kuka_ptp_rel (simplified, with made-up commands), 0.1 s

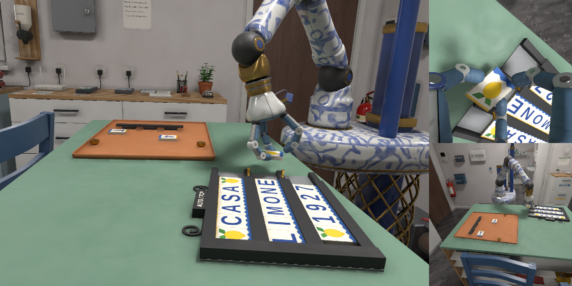R joints -33 37 11 96 13 58 -58, 353 359 51, -31 13 -94, -2 99 14, 44, tips 0 -33 134, 22 13 131, -26 17 133. Torso joints 545. Base. Camera 593 1081 259, -12 -96 -24, -99 12 4

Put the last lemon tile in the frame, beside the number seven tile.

PTP_REL {A1 -1.07, A2 0.73, A3 1.33, A4 -0.47, A5 -0.23, A6 0.20, A7 -1.02}
GRIP(29.4)
SET_middle({middle_x -1.5, middle_y -0.8, middle_z 0.6})
